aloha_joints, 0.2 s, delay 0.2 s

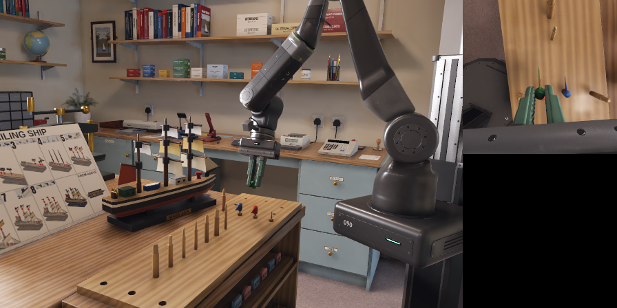R joints 54 35 105 28 42 -104, 296 -308 132, 27 15 -95, 48 -88 0, 13. Torso joints 488. Base. Camera 928 543 403, -54 -82 -18, -84 54 3
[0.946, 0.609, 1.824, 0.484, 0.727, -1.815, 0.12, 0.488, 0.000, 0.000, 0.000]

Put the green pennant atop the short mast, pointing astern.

[0.886, 0.615, 1.586, 0.410, 0.903, -1.597, 0.06, 0.488, 0.000, 0.000, 0.000]
